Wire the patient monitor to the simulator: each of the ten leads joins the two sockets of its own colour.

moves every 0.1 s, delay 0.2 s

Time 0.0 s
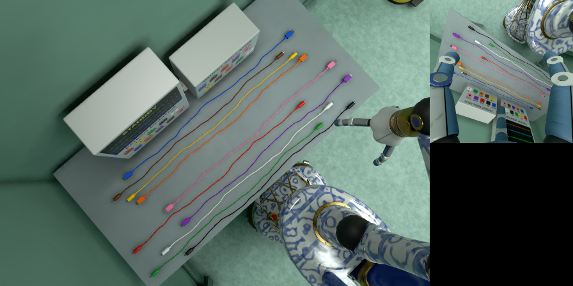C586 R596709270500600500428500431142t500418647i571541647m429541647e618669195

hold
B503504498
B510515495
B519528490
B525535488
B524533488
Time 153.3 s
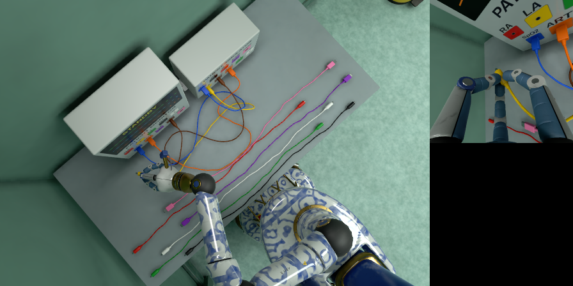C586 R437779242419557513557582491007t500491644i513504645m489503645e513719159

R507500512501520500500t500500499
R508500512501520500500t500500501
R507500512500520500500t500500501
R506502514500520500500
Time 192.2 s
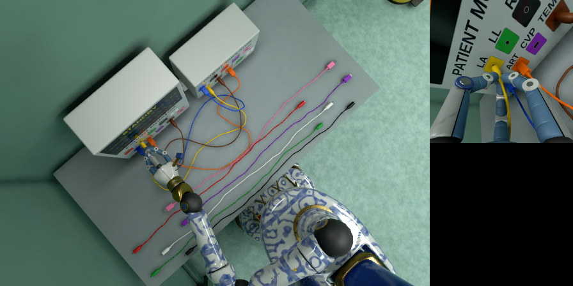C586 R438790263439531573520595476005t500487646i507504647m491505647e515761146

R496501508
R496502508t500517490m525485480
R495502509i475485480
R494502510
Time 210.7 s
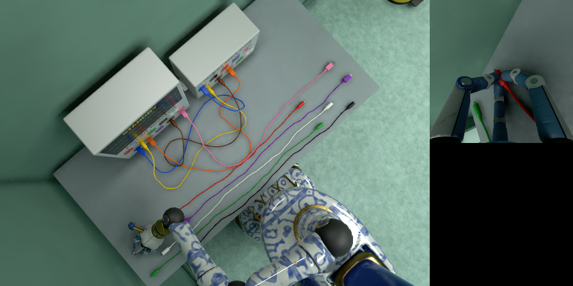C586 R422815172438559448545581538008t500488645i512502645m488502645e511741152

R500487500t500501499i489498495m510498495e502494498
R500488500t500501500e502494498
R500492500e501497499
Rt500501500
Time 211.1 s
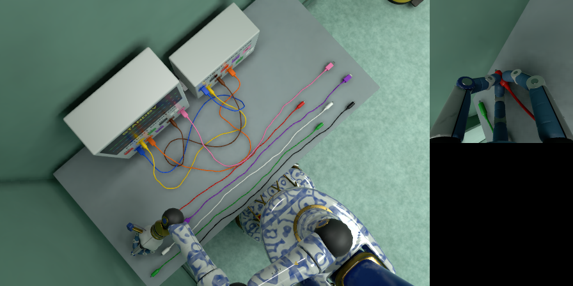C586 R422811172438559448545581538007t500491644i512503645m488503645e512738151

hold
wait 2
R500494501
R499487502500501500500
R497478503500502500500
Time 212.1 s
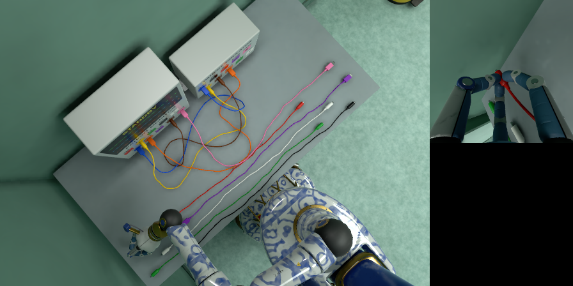C586 R421803173437559449546581537007t500490644i512503645m488503645e513732151

R503480537500517500500e506486498
R504486538500518500500e505489498
R504488539500519500500e504491499
R504488539500519501500e504493498
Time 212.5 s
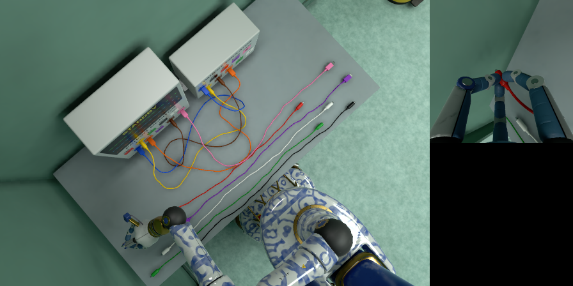C586 R421788186428559463552581527007t500490644i512503645m488503645e516724151

R504488539500519501500e504493498
R504488538500519500500e504493499
R505489537500520500500e504494498
R506492533500520500500e505496495
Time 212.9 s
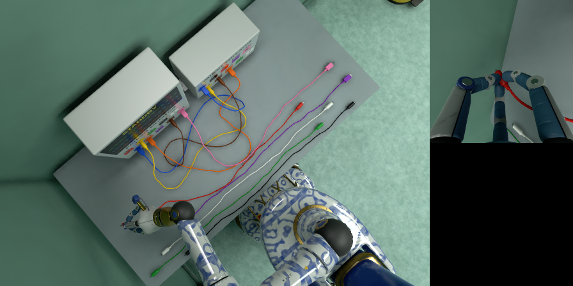C586 R423783203420558483557581512007t500490644i512503645m488503645e518721150

R507495529501519500500t500499500e505498493
R507498526501519500500e505500492
R508500524500519500500e505500492
R508500522500519500500
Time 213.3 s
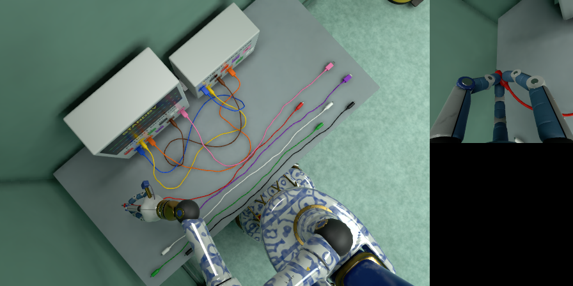C586 R425779218419558505558581496008t500490644i512503645m488503645e519719149

R507500522501519500500t500501500
R507500523501519500500
R507501523500519500500
R508500524500519500500
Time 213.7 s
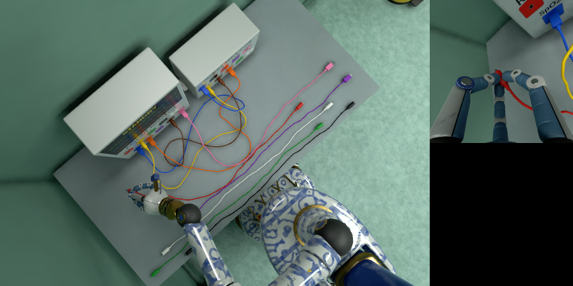C586 R429779228423558527555581480008t500489644i512503645m488503645e521718147

R508500524500519500500i488498494m512498494
R507502526500520500500
R504505526500519500500
R498512525501513500500
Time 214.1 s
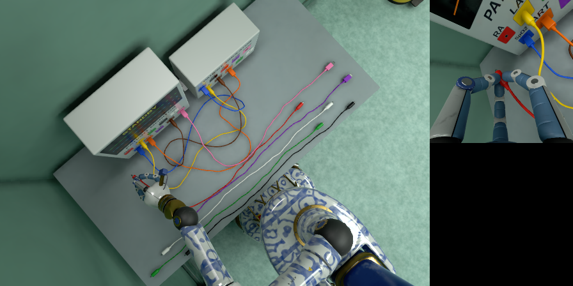C586 R432780239433558547547582466008t500490644i512503645m488503645e521714149

R492518522501507500500
R491519516500503500500
R493514510
R496507504
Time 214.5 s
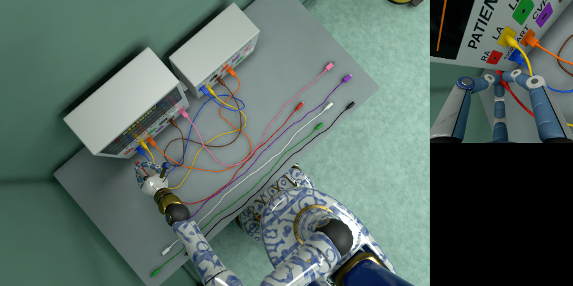C586 R432784249444557560540582459008t500490644i512503645m488503645e517711159

R499502501500500500500t500504498i490498496m510498496
R500500500
hold
Rt500505498i488497494m512497494
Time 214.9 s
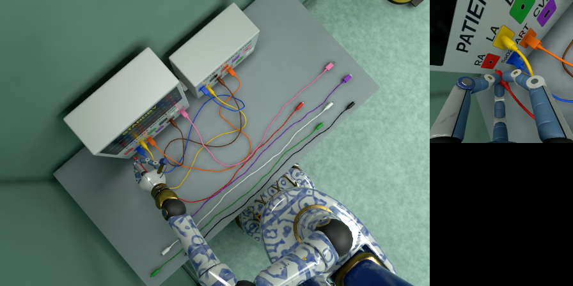C586 R430788252444557560539582458007t500490644i512503645m488503645e514715161

R499499502501501500500t500506498i486495493m514496493
R498499503502502501500t500506497
R497499505i485495492m515495492
R497499504501501501500
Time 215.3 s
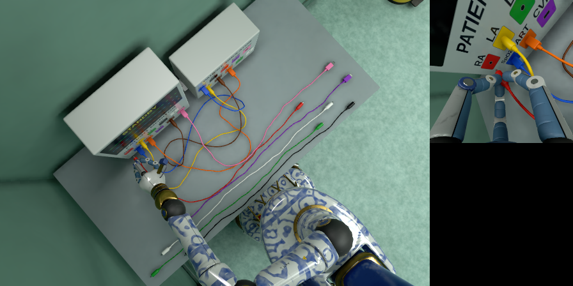C586 R429788252445557561538582458006t500493644i512504645m488503645e514714162

R497499505
R497499505
R496499505
R496499504
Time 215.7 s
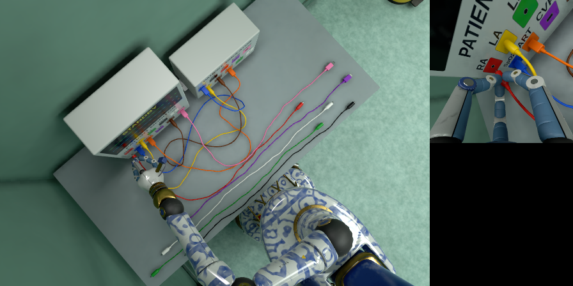C586 R428788254445555563537583459006t500493643i512504645m488503645e513715163

R496499504
R497499504
R498499505
R498499504
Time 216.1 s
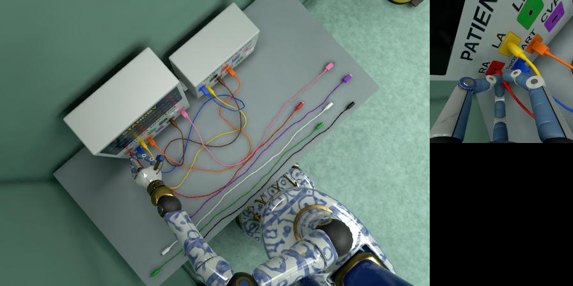C586 R427788256445555563537583459006t500493643i512504645m488503645e512714166

R498498503
R498499504
hold
hold
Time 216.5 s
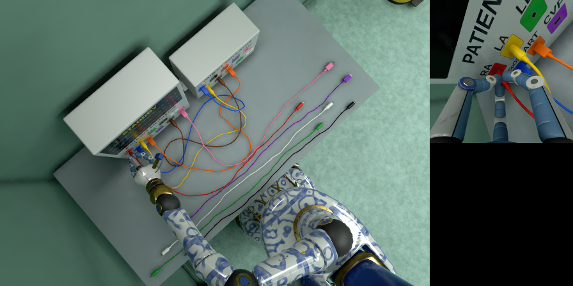C586 R426787257445555562537583459005t500493643i512504645m488504645e512713169

R499500502
hold
hold
hold
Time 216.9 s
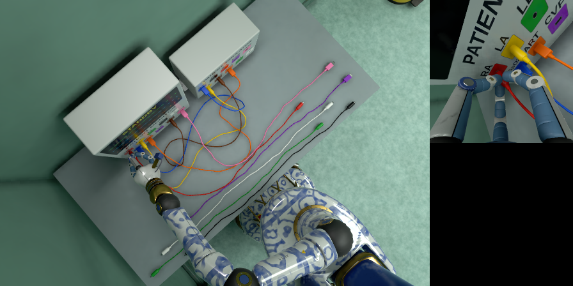C586 R425787257445555562537583459005t500493643i512504645m488504645e512712170

R500501503497500503500
R500501503494500507500
R499500502493500509500
R499500503494500509500
R499500503499500502500
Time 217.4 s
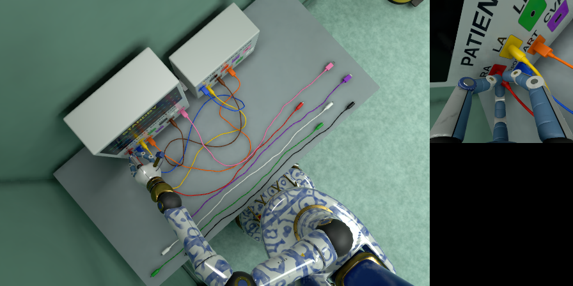C586 R426788258443556560533583455005t500493643i512504645m488504645e511718165

R498500502504500496500
R498500502507500492500
R498500502508500491500
R498499503508501491500
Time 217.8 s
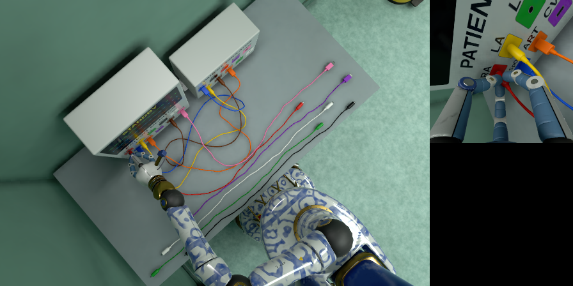C586 R426787258440555559530583453005t500493643i512504645m488504645e511721163

R497498503508500492500
R497496502508500492500
R498499502507500492500
R499500503502500498500m515495493
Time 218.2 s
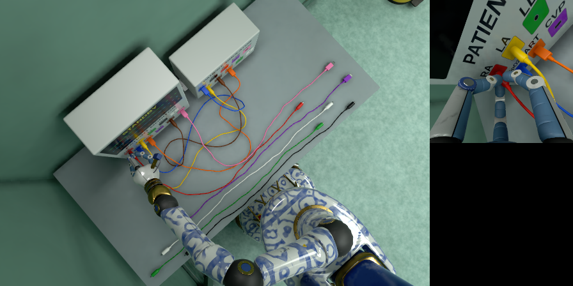C586 R425787257447555565541583463005t500494643i512504645m488504645e513707178

R500500504496500505500
R500500503493500508500
R500501503492500508500
R501501503495501505500
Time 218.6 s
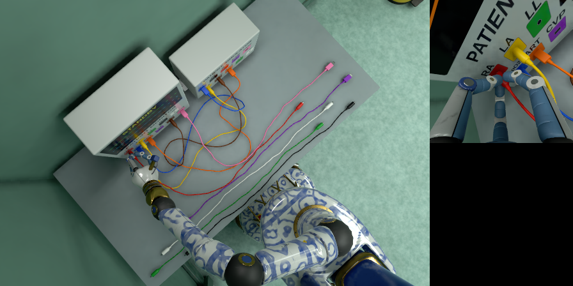C586 R425787257449555566544583465005t500494642i512505645m488504645e513706181

hold
hold
hold
R500500500500500500500m516494492
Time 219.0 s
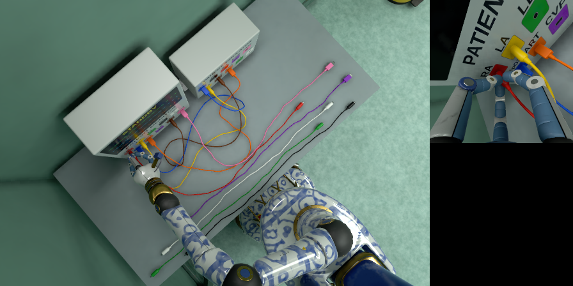C586 R425787257445556562537583459005t500494643i512504645m488504645e512709174

hold
R500500501
hold
R500500500
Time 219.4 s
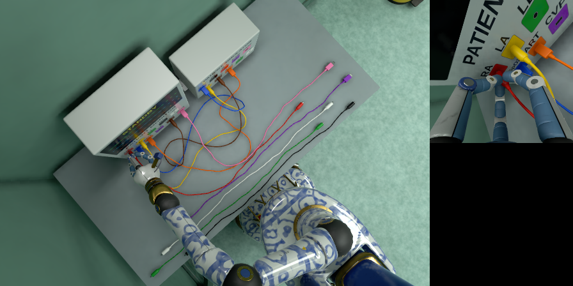C586 R425787257445556562537583459005t500494643i512504645m488504645e512709173

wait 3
Ri486495493m515495492
Rt500502499i493498497m507498497
Rt500499500i499500500m500500501
Ri501500500m499500500
Rt500498500i501501500m499501500
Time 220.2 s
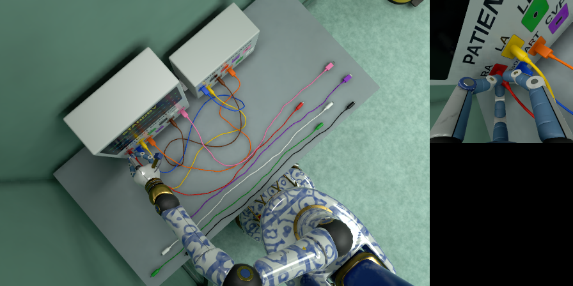C586 R425787257445556562537583459006t500494643i512504646m488504646e512709173

Rt500498500i502501499m499501499
Rt500497500m498502499
hold
Rm499501500
R507509502501502500500t500497502i501502501m500501501e495523477
R506506498504501503500t500495503m500502501e494556447
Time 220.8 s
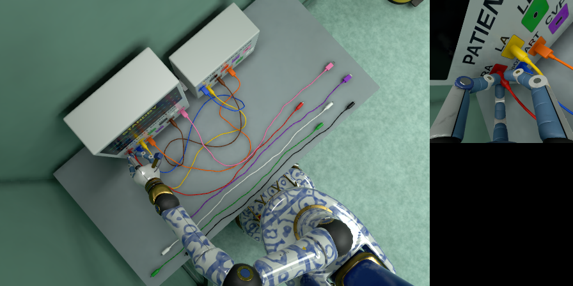C586 R425787257445556562537583459012t500490643i515505645m485506645e512709173

R502499492508499507500t500493504i500503502m501504501e498571440
R502498490510499509500t500495502i500503501m503503500e504574450
R504504492510500510500t500499501i499502501m502501500
R504508492510500509500t500505500i495498500m505498500
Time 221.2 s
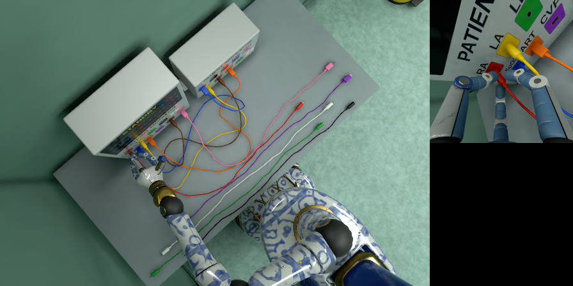C586 R427788256443548566532588464018t500484646i515508647m484508647e511727158

R504509494509500508500
R503507497506500505500t500505500i495497500m505497500
R501505499t500499500i495497500m505497500
Ri495497500m505497500
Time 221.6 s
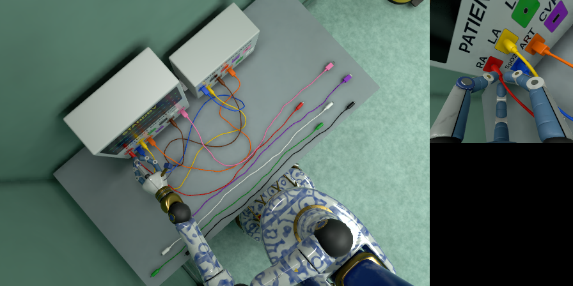C586 R429790254438532572521595476011t500486647i511506647m488507647e515754145

R500500501i495497500m505497500
R499498502i499500499m505497499
R498496503m505497499
R498496503t500506497i491495495m508495495
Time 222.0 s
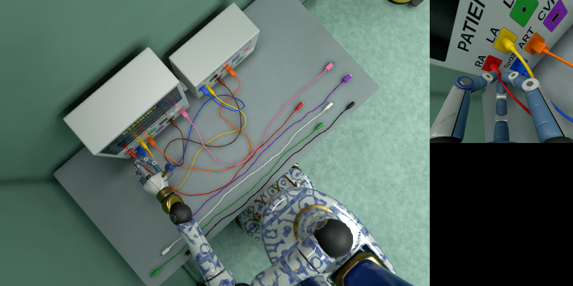C586 R429791254438531572520595477006t500485647i508504648m493504647e516759144

R498498504t500514493i481489488m517490488
R497499505t500520489i473484480m525485479
R497500506t500520488i473484478m525485478
R497501508t500520489i474484479m524485479
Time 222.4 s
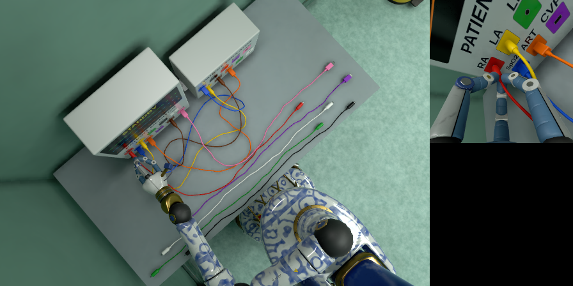C586 R428790254438531572520595477002t500487646i506504646m495504647e516757145

R496502508
R495502509
R494502510
R495502510
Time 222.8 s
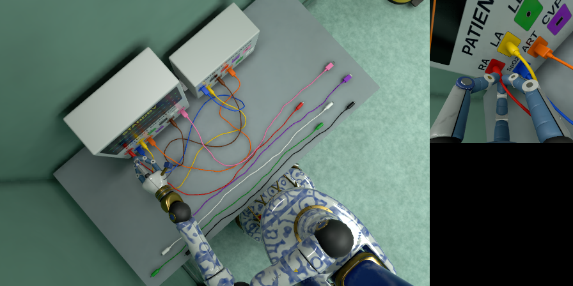C586 R428789255438530572520595478000t500489645i505506646m496504646e515758146

hold
hold
R498500505t500517490i477483480m523485480
R500499502t500512494i485487488m515490488
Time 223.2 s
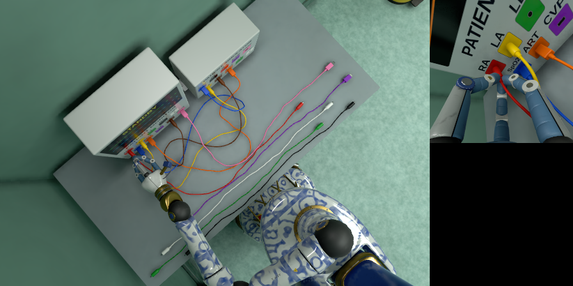C586 R427789256437530572520595478000t500489645i504506646m495504646e515758146

R500498502t500499499i503498497m498500497
R501497502t500491502i513504501m488506501
R501497501t500490502i515505501m486506501
R503497499t500490503i515504502m486506502
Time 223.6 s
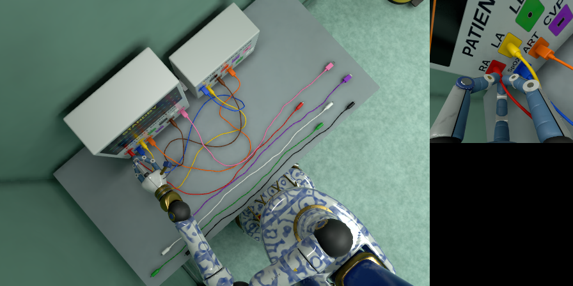C586 R428789256438531572520595477003t500488645i505507645m494505645e515757146

R505498495t500496501m493503501
R508497492t500499500i505502500m499501500
R515495486500501501500t500501500m502499500
R523494483500502500500
